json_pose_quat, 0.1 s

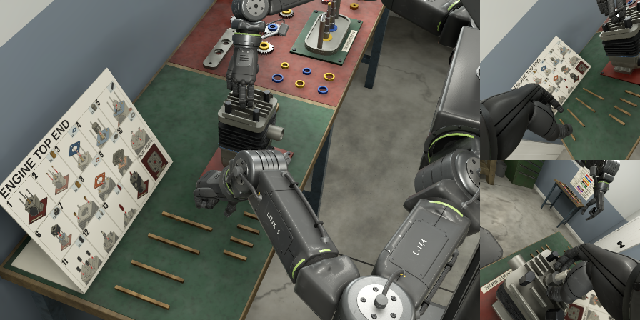R 531 -50 1043, 0 -1 -100, -23 97 0, 33, tips 12 16 105, 20 62 105, 6 63 105, -8 34 55, -18 33 50. L 453 288 1071, 0 0 -100, -96 26 0, 14, tips 13 -20 105, 13 -58 106, 5 -36 62, -8 -34 56, -18 -33 50. Base. Camera 150 930 1954, 26 -63 -73, -92 -38 1
{"right": {"position": [0.531, -0.050, 1.043], "rotation": [0.000, 0.117, -0.993, 0.002], "gripper": 0.033, "thumb": [0.012, 0.016, 0.105], "index": [0.020, 0.062, 0.105], "middle": [0.006, 0.063, 0.105], "ring": [-0.008, 0.034, 0.055], "little": [-0.018, 0.033, 0.050]}, "left": {"position": [0.453, 0.288, 1.071], "rotation": [0.001, 0.607, -0.794, 0.000], "gripper": 0.014, "thumb": [0.013, -0.020, 0.105], "index": [0.013, -0.058, 0.106], "middle": [0.005, -0.036, 0.062], "ring": [-0.008, -0.034, 0.056], "little": [-0.018, -0.033, 0.050]}, "base": [0.000, 0.000, 0.000]}

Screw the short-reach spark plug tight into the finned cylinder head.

{"right": {"rotation": [0.000, 0.117, -0.993, 0.003], "gripper": 0.031, "thumb": [0.012, 0.019, 0.105], "index": [0.020, 0.060, 0.105], "middle": [0.006, 0.060, 0.105], "little": [-0.017, 0.033, 0.050]}, "left": {"position": [0.453, 0.288, 1.072], "thumb": [0.013, -0.021, 0.105], "ring": [-0.008, -0.034, 0.055], "little": [-0.017, -0.033, 0.050]}}
